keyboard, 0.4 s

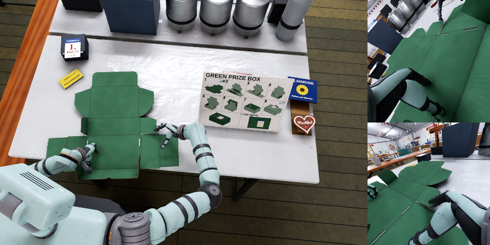R -86 1301 498, -69 62 -38, -32 21 92, 81, tips 13 -8 104, 17 88 105, -1 91 104. L -381 1321 408, -5 99 -13, -32 -14 -94, 60, tips 13 -5 107, 16 -75 108, 3 -80 105. Base. Camera 2111, 2 91 40, 100 -2 0

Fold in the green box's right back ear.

R> a9 r10 s8 i5 q1 j11 middle 2 -2 0 L> r1 k4 j1 z20 thumb 0 9 -2 index 1 -14 -5 middle 0 -9 -1
